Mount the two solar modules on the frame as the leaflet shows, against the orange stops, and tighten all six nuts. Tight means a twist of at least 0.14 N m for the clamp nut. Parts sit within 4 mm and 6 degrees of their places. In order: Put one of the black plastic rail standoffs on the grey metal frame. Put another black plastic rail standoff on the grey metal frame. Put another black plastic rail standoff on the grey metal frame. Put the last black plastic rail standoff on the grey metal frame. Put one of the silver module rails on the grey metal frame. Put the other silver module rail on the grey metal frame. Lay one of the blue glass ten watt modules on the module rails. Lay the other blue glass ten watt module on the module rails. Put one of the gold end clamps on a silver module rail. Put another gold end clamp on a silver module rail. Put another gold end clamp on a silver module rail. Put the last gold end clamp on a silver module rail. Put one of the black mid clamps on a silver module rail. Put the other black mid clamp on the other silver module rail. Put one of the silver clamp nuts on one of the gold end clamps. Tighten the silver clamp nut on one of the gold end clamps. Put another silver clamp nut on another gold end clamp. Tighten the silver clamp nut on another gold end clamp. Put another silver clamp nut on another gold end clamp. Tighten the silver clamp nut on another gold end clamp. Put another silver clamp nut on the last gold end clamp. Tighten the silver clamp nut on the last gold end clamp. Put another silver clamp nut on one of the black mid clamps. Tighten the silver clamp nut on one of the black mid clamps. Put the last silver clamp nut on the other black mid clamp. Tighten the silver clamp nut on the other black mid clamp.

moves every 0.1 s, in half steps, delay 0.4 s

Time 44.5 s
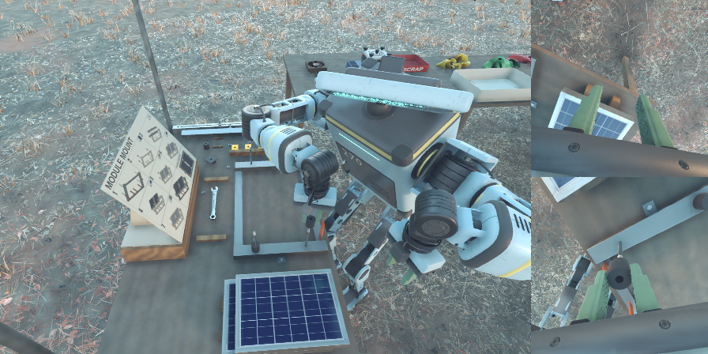C544 R536672378500600499402500519027e496627443 L582661330500600500531500405042e653623307

R500510500
R500510500
R500510500
R500510500
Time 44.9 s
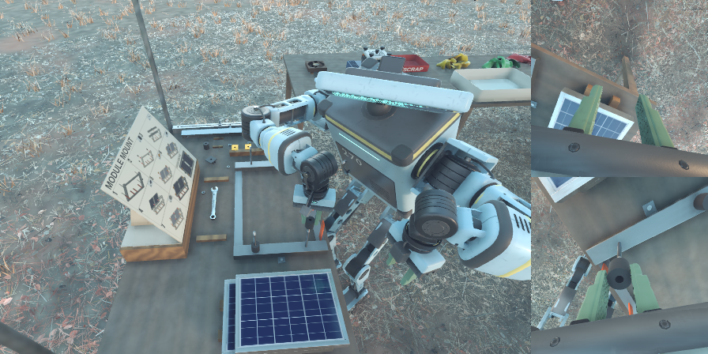C544 R536674378500600500402500519027e495628443 L582661330500600500531500405042e653623307

R500510500
R500510500
R500510500
R500508500
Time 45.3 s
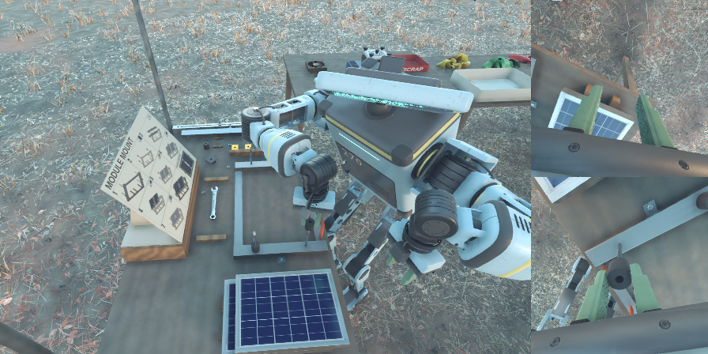C544 R536676378500600500402500520027e495630443 L582661330500600500531500405042e653623307

R500506500
hold
hold
hold
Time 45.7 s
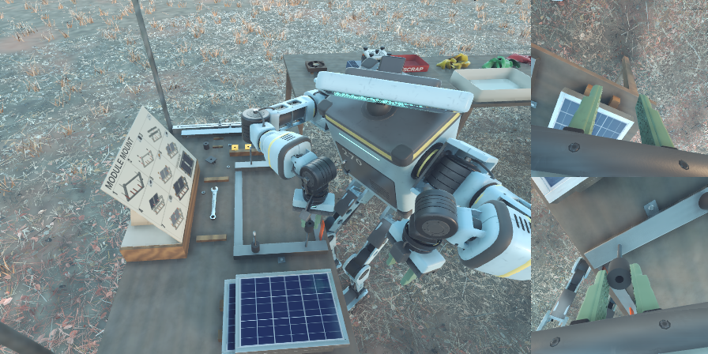C544 R536678378500600500402500520027e495631443 L582661330500600500531500405042e653623307

R500518500
R500538500
R500552502
R500556502
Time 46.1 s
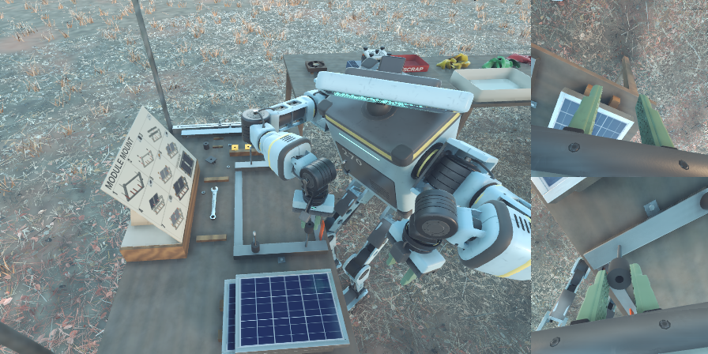C544 R536679378500600500402500520027e495631443 L582661330500600500531500405042e653623307

R500558500
R500556500e500524500
R500550500
R500538500
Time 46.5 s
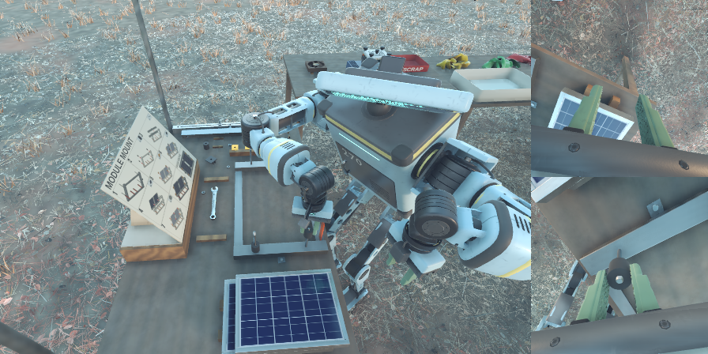C544 R536687378500600500402500520027e495635443 L582661330500600500531500405042e653623307

R500526500
R502518500
hold
R500500500
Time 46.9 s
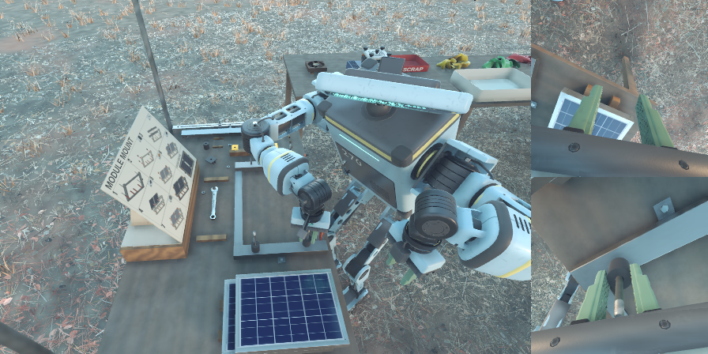C544 R536699378500600500402500520027e495641443 L582661330500600500531500405042e653624307

hold
hold
R500500500500500500515
hold
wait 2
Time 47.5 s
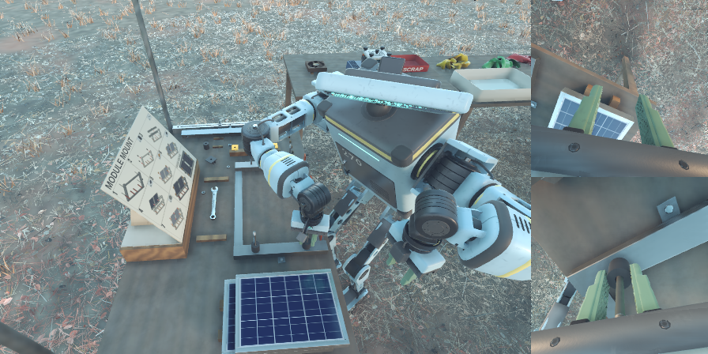C544 R536702378500600500402500520027e495644443 L582661330500600500531500405042e653624307

R500490500
R500472500
R498448500
R500428500
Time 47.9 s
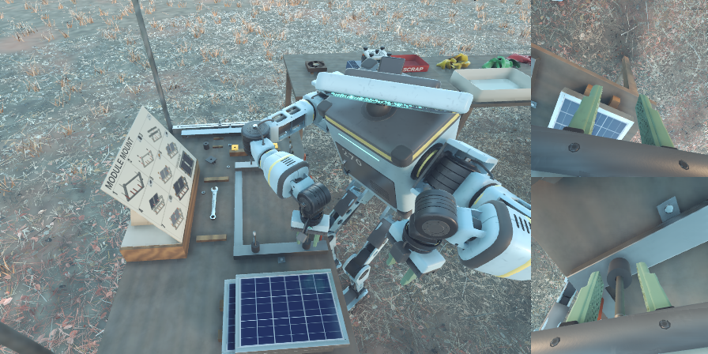C544 R536702378500600500402500520042e495644443 L582661330500600500531500405042e653624307

R500418500
R500420500e504450496
R500434500
R500456500
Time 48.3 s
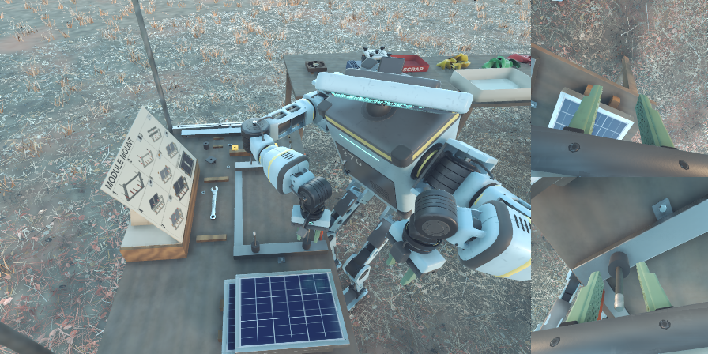C544 R536694378500600499402500520042e495641443 L582661330500600500531500405042e653624307

R500478500
hold
hold
hold
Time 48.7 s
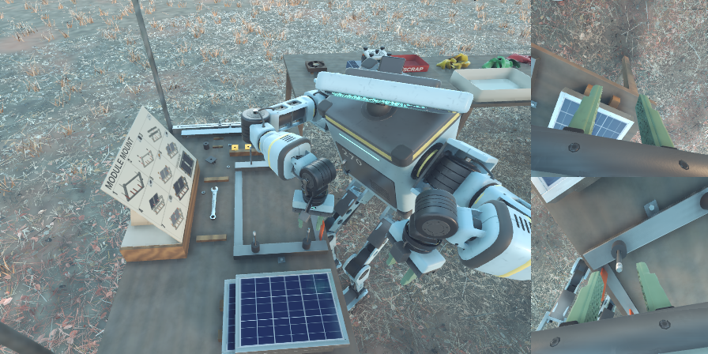C544 R536678378500600499402500520042e495631443 L582661330500600500531500405042e653624307

B499499496
B498497484
B496495467
B494493451
B493491440
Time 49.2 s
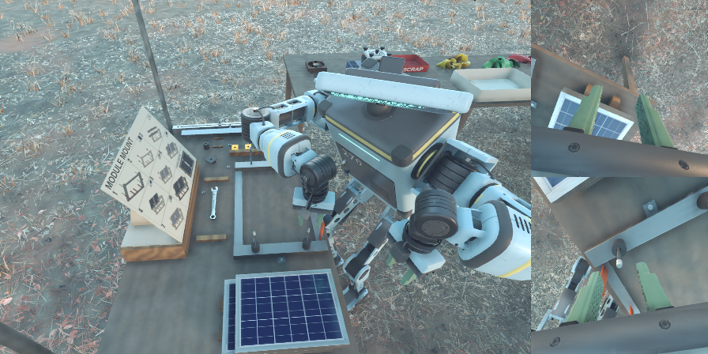C544 R536677378500600499402500520042e495630443 L582661330500600500531500405042e653624307

B492490434
B492490433
B492490438
B494492449
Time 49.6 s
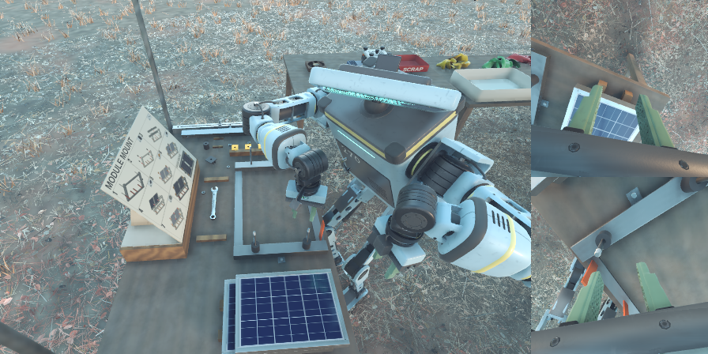C544 R530677388500600500404500529042e495630456 L572661336500600500522500403042e641624306

B495494462
B497497479
hold
hold
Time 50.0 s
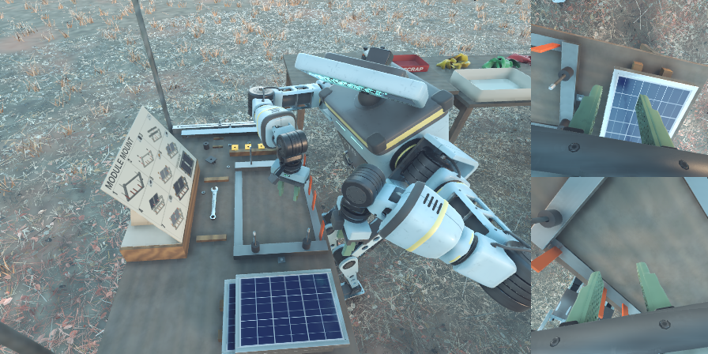C544 R521677410500600499412500547042e500630484 L551661351500600500503500400042e614624309

R500500498
hold
hold
R483504519500508500500
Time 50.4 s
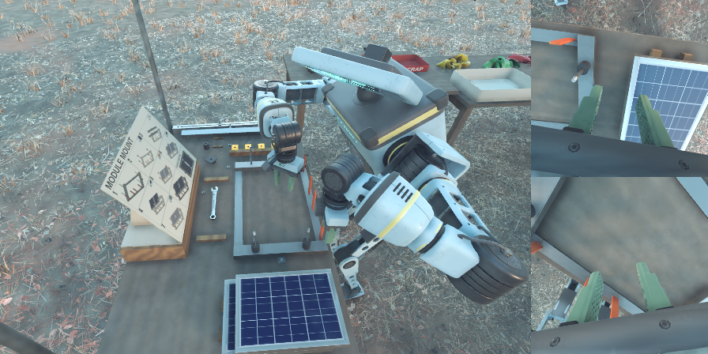C544 R518677419500600499415500553042e503630494 L545661358500600500496500400042e603624311

R464508540500516500500
R446512563500526500500
R436514576500530500500
R431514584500534500500
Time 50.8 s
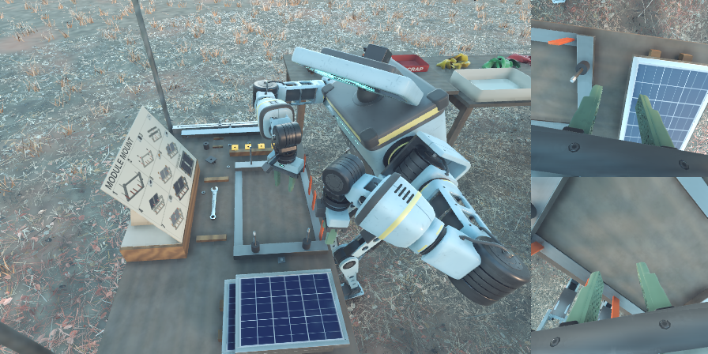C544 R519677419500600500415500553042e503630494 L545661358500600500496500400042e604624311

R431514584500534500500e497504584
R431514582500534500500
R429514580500532500500
R429516582500532500500
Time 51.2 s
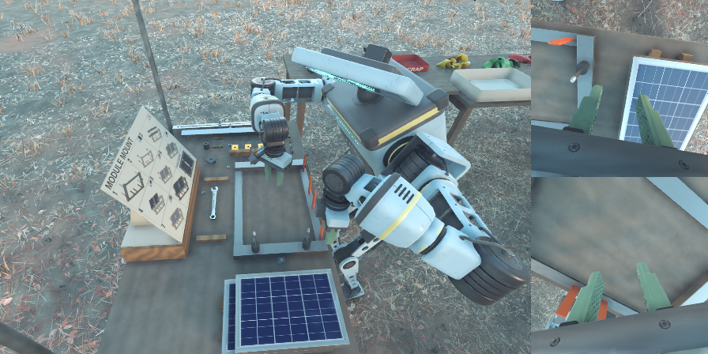C544 R508679431500600499425500567042e500632507 L545661358500600500496500400042e604624311

R429514582500534500500
R431514582502534500500
R431514580502534500500e513502553
R429514582500534500500e515500553
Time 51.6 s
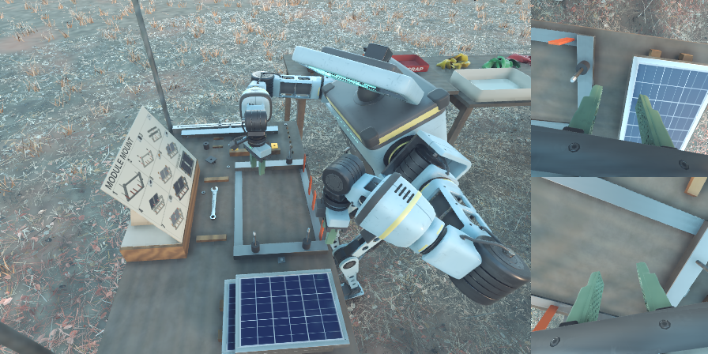C544 R493682449500600499445501583042e500634526 L545661358500600500496500400042e604623311

R429514582500532500500e515502545
R429514582500532500500
R429516582500534502500
R431516582500534502500
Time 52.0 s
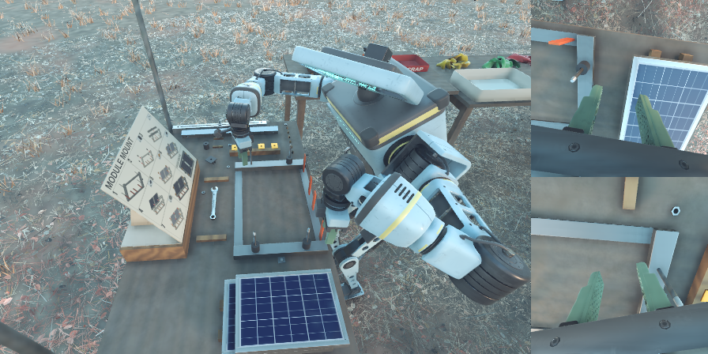C544 R478685467500600500467500594042e503636539 L545661358500600500496500400042e604623311

R431514582502534500500
R429514582502532500500
R429514582500532500500e502500506
R429514582500534502500e498498498
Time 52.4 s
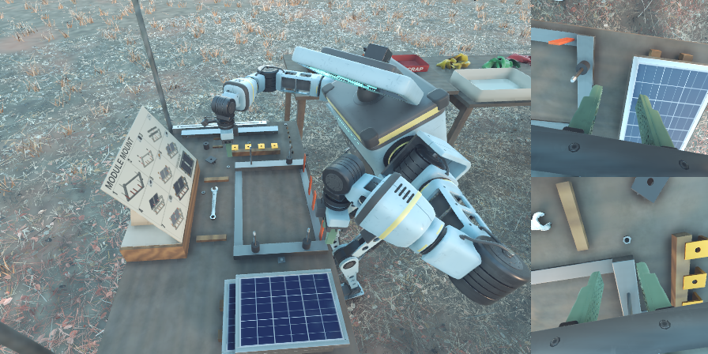C544 R462688484500600499492501600042e506637548 L545661358500600500496500400042e604623311

R431512582500534502500e495500490
R432514578500532502500
R438516572502530500500
R457520547502520500500
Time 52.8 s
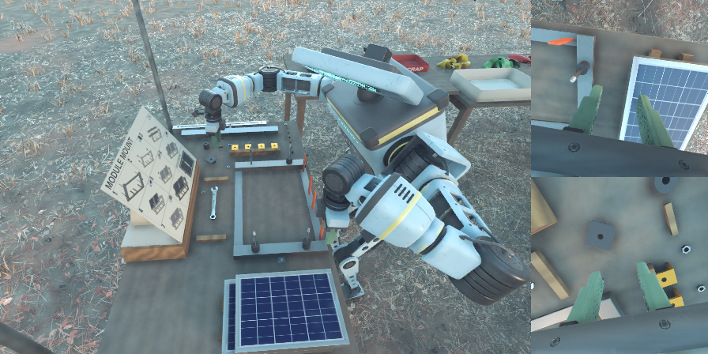C544 R447691502500600499516501599042e507638551 L545661358500600500496500400042e604624311

R479524521
R494518506500502502500
hold
hold
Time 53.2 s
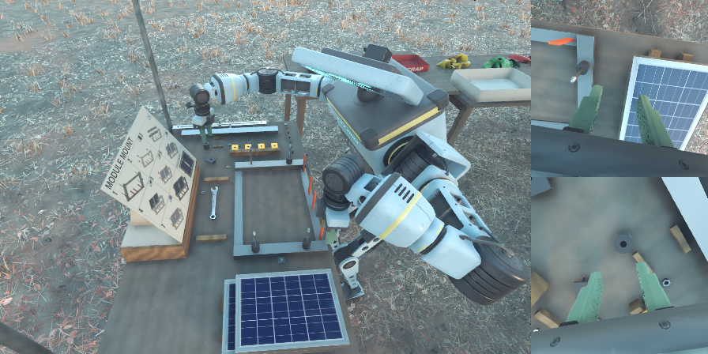C544 R433694520500600499540501592042e505639546 L545661358500600500496500400042e604624311

hold
hold
hold
R500500498
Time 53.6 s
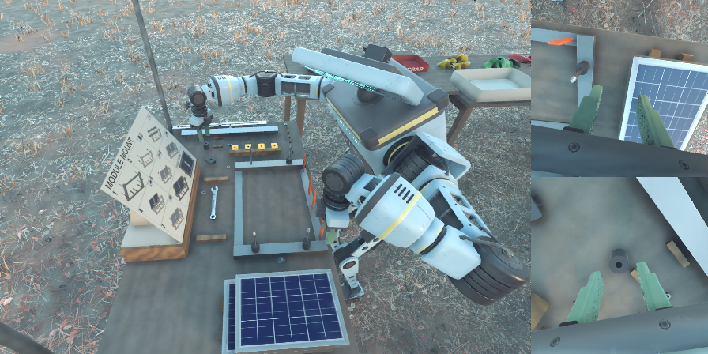C544 R430698523500600499544501590042e505641544 L545661358500600500496500400042e604624311

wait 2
R500500498
hold
R500502500500498500500
R500518500500490500500
R502534500500482500500
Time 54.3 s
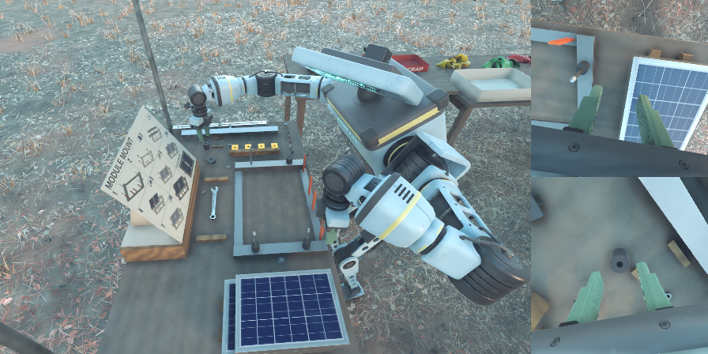C544 R430698522500600499543501590042e505641544 L545661358500600500496500400042e604624311

R502538500500484500500
R500532502500492500500
R500524500
R500520500
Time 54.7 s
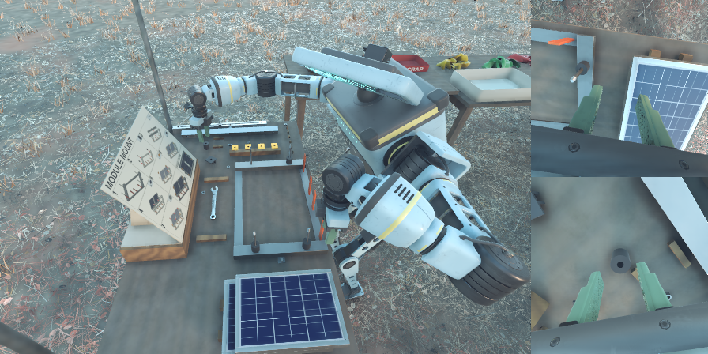C544 R430699522500600499541501591042e505642544 L545661358500600500496500400042e604624311

R500512500
hold
hold
R500500500500498500460
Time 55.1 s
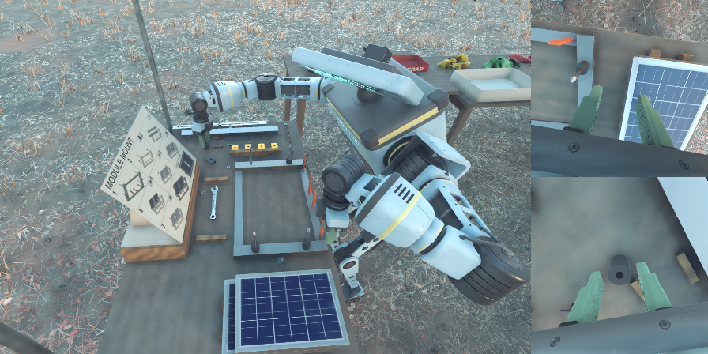C544 R431706522500600499534501594042e505645543 L545661358500600500496500400042e604624311

R500500500500498500460
R500500500500500500460
hold
hold
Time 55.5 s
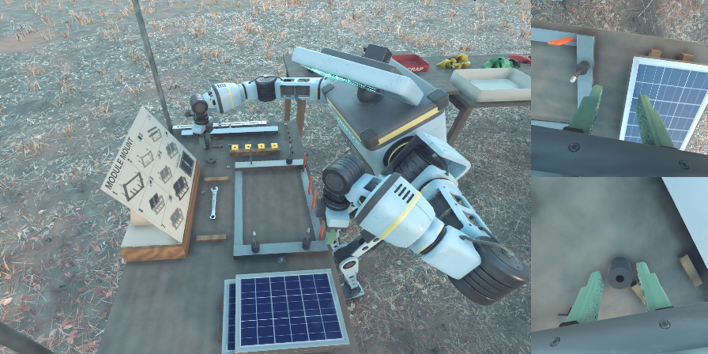C544 R431708522500600499534501594042e505646543 L545661358500600500496500400042e604624311

hold
R500476500
R502452498
R517432487e508462528
R537428474500502500500
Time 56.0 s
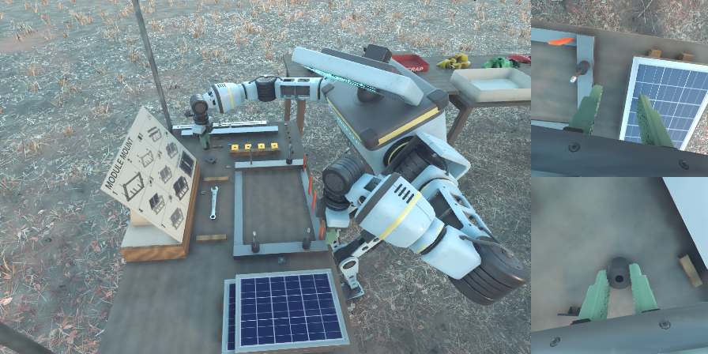C544 R431708522500600499533501594025e505646543 L545661358500600500496500400042e604624311

R558438463500504500500
R573454452500506498500
R579464447500506498500
R579464445500506498500
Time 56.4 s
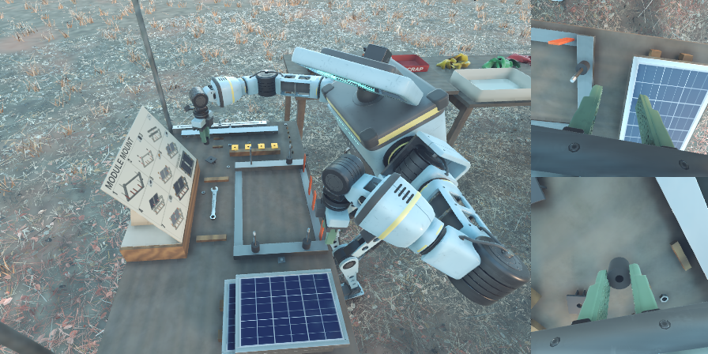C544 R433697520499600499533501594025e505641546 L545661358500600500496500400042e604624311

R579464447
R581462445500504498500e511482517
R581464445498506498500e504480508
R579464445498506498500
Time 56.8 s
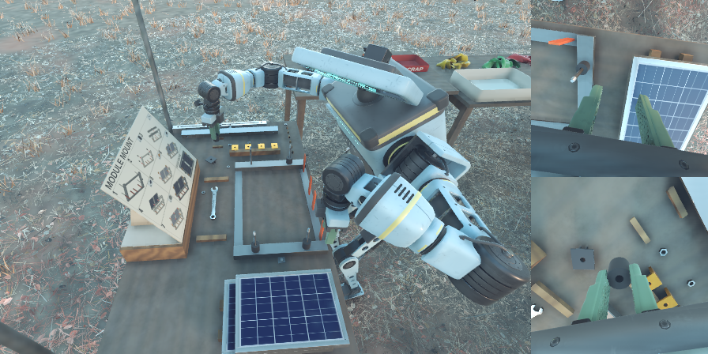C544 R448687510499600500537501593025e510637556 L545661358500600500496500400042e604624311

R579464445500506498500
R579462445
R577464447500504498500
R567470452500504498500
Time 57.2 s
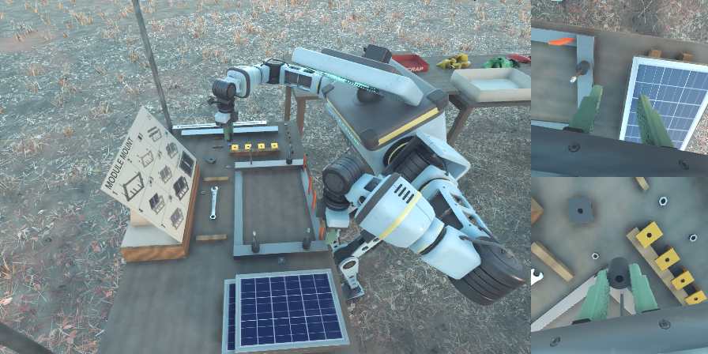C544 R465679499499600499540501591025e512633560 L545661358500600500496500400042e604624311

R544490467500504500500
R523510485
R510514495
hold
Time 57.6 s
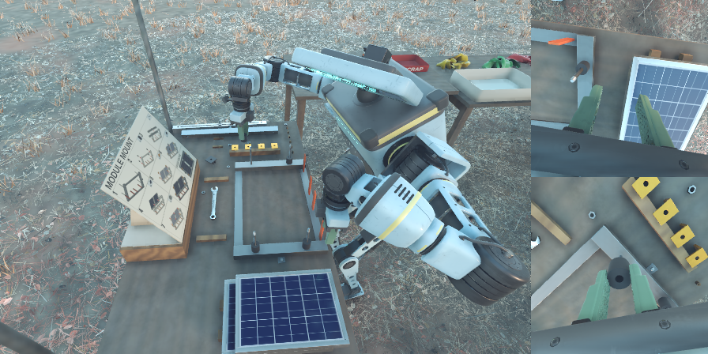C544 R482671487499600500544501590025e511631558 L545661358500600500496500400042e604624311

hold
hold
hold
R498500500
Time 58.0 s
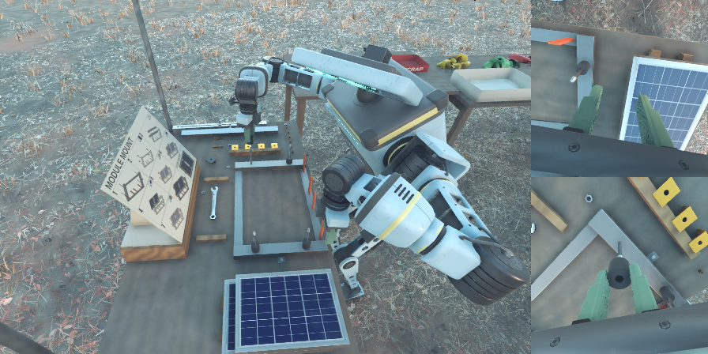C544 R487672484499600500545501589025e510631556 L545661358500600500496500400042e604624311

R498500502
hold
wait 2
R500502500
R500506500
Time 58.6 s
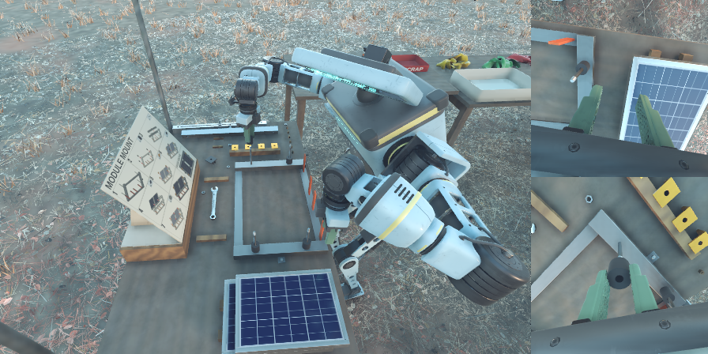C544 R486672484499600500545501589025e510631557 L545661358500600500496500400042e604624311

R500510500
R500510500
R500510500498500498500
R502510500
R500510500
R500510500
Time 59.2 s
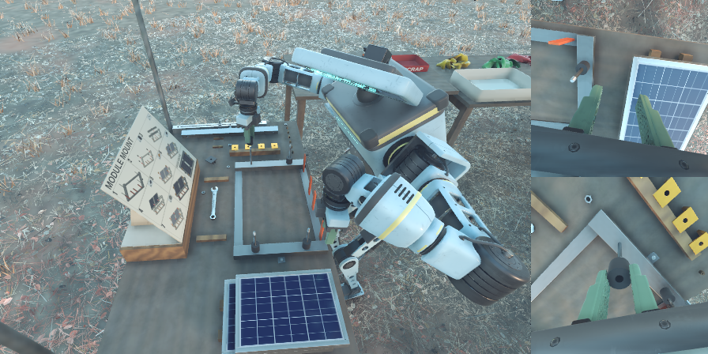C544 R487673484499600500545501589025e510631557 L545661358500600500496500400042e604624311

R500510500e500496498
R502508500
R500508500
R500510500
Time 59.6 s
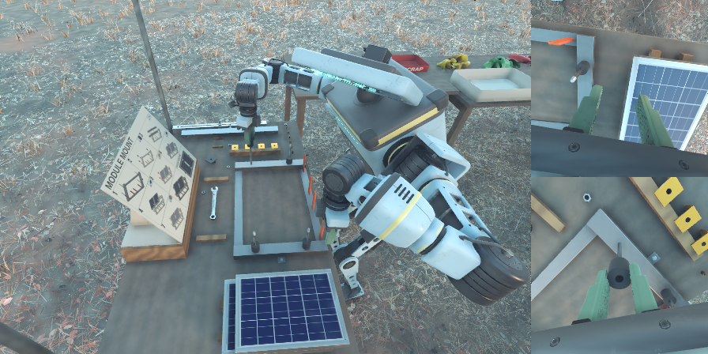C544 R487676484500600499545501589025e511632557 L545661358500600500496500400042e604624311

R500508500
hold
hold
hold
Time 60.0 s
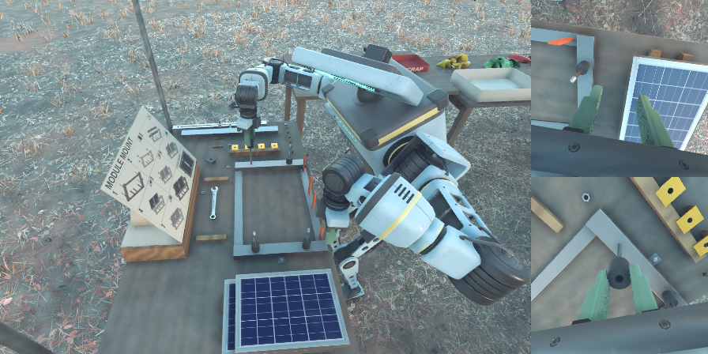C544 R487678484500600499545501589025e511632557 L545661358500600500496500400042e604624311

hold
R500518500
R500540500
R500554500
R502556500
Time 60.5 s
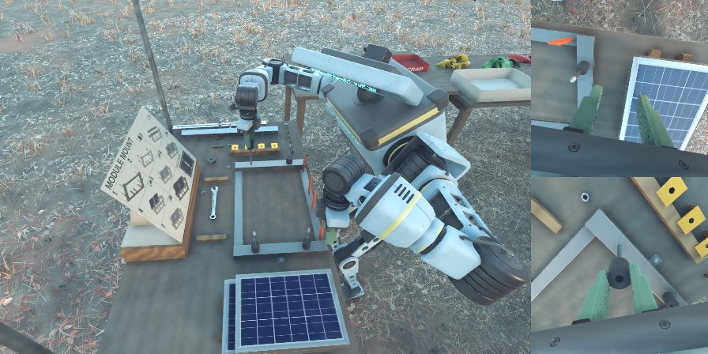C544 R487679484500600499545501589025e511633558 L545661358500600500496500400042e604624311

R502558500
R500556500
R500548500
R500540500e500510498
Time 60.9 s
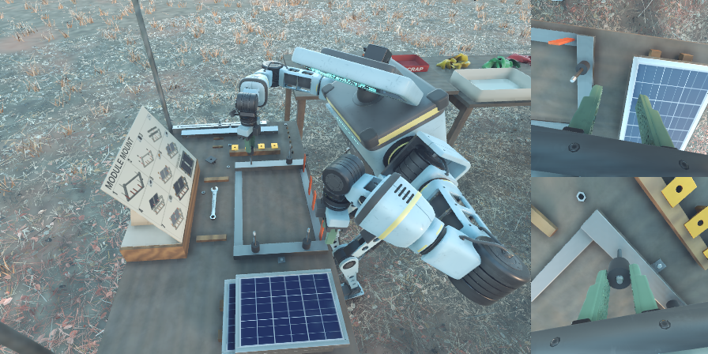C544 R487687484500600499545501589025e511636558 L545661358500600500496500400042e604624311

R500528500
R500516500
hold
hold
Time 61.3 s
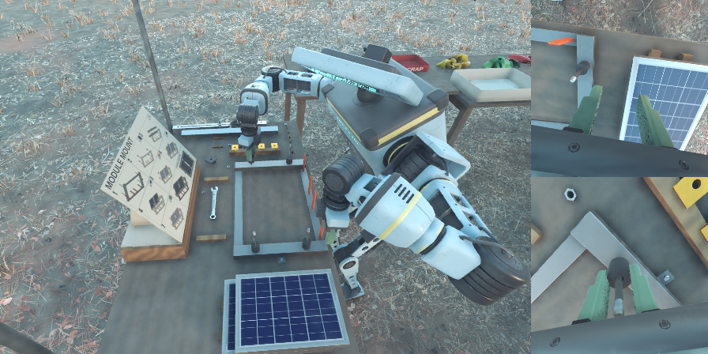C544 R487698484500600499545501589025e511642558 L545661358500600500496500400042e604624311

hold
R500500500500500500517
hold
hold
hold
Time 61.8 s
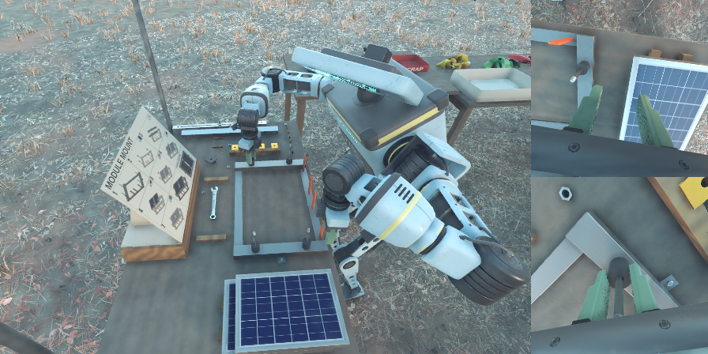C544 R487702484500600499545501589025e511643558 L545661358500600500496500400042e604624311

R500488500
R500464500
R498436502
R498412504
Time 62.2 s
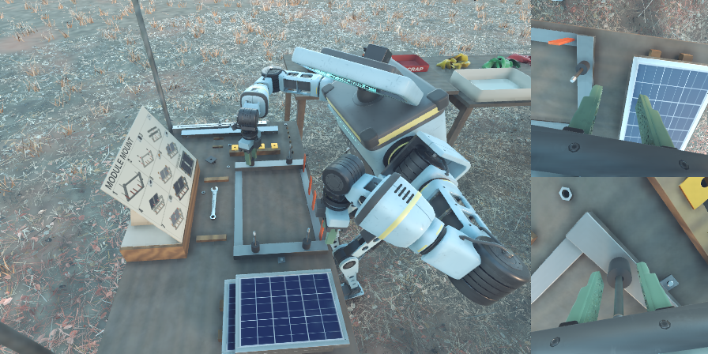C544 R487702484500600499545501589042e511643558 L545661358500600500496500400042e604624311

R495410514500502498500
R490428529498508496500
R483454545494516492482
R479474559491524486500e529492542
